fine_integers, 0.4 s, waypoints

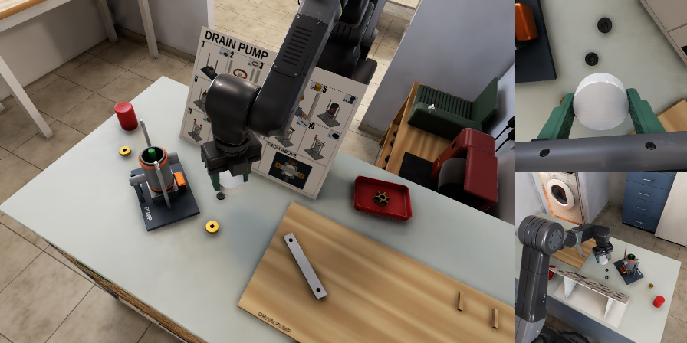R 639 -38 102, 0 -1 -100, -80 59 -1, 57. Base. Camera 962 153 646, -55 -22 -80, -48 88 9
63916,-3751,10227,-14152,28033,-116,5710,0,0,0

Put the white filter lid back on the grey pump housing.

67864,-14044,18521,-14172,28046,-84,5198,-1,0,0
